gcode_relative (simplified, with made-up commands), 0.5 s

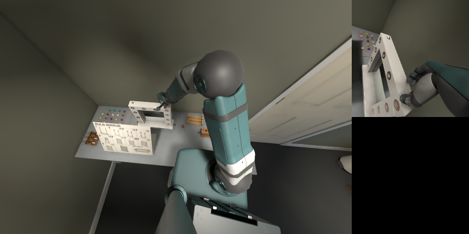R 432 373 349, 0 0 -100, 73 69 0, 35, tips 15 22 124, 21 72 126, 4 71 125. Base. Head 12 62. Camera 3 187 1028, 46 10 -88, 22 -98 0

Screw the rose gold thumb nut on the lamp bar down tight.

G91 G1 X-5.6 Y-16.3 Z0.3 A0.1 B0.0 C-0.8 S22.9
M100 (thumb) 0.6 7.1 -0.6
M100 (index) -0.4 -9.4 -0.5
M100 (middle) 0.0 -5.3 0.4
